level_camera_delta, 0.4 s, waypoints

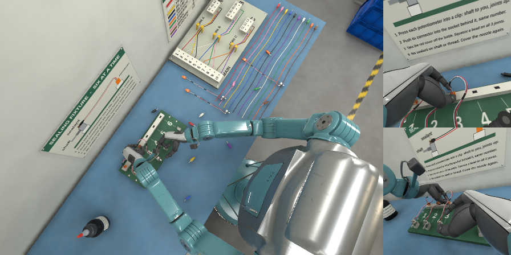R -127 1064 105, -49 52 -70, -81 2 59, 18, tips 15 24 125, 15 70 125, 6 44 74. L -246 1087 132, 9 90 44, 96 5 -29, 6, tips 15 -31 124, 16 -60 125, 7 -44 70. Base. Camera 1139, 0 98 20, 100 0 0

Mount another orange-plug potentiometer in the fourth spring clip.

R545470547510499494501t500500500i500500500m500500500 L498433485500500500509t500504500i498492500m500500502 B499500500
